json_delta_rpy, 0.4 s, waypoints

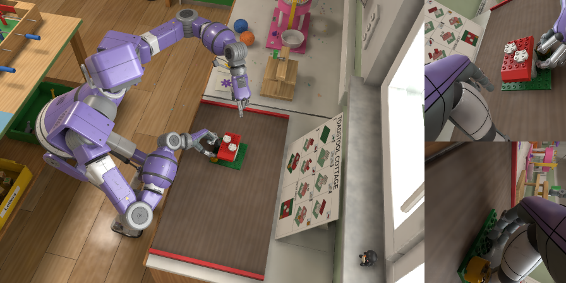R 478 30 40, 80 -5 -59, 4 100 -4, 42, tips 10 18 124, 24 76 125, 6 76 126, -10 40 67. L 529 199 130, 0 0 -100, -50 87 0, 56, tips 15 2 125, 15 -95 126, 7 -43 74, -10 -40 66. Base. Camera 664 -801 1290, -13 56 -81, 97 24 0

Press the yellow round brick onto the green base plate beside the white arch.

{"right": {"position": {"x": 0.0, "y": 0.0, "z": 8.0}, "rotation": {"roll": 0.3, "pitch": 0.6, "yaw": 0.0}, "grip": 0.43, "thumb": {"thumb_x": 11.6, "thumb_y": 0.3, "thumb_z": 0.9}, "index": {"index_x": -0.1, "index_y": -0.2, "index_z": 0.0}, "middle": {"middle_x": 0.0, "middle_y": -0.1, "middle_z": 0.0}, "ring": {"ring_x": 0.0, "ring_y": 0.0, "ring_z": 0.1}}, "left": {"position": {"x": -0.2, "y": -0.7, "z": 0.7}, "grip": 0.58, "thumb": {"thumb_x": 0.2, "thumb_y": -0.7, "thumb_z": -0.6}, "index": {"index_x": 0.2, "index_y": 1.0, "index_z": -0.1}, "middle": {"middle_x": 0.0, "middle_y": 0.0, "middle_z": -0.8}, "ring": {"ring_x": 0.0, "ring_y": 0.0, "ring_z": 0.1}}, "base": {"forward": 0.1, "left": 0.1, "turn_left": 0.0}}
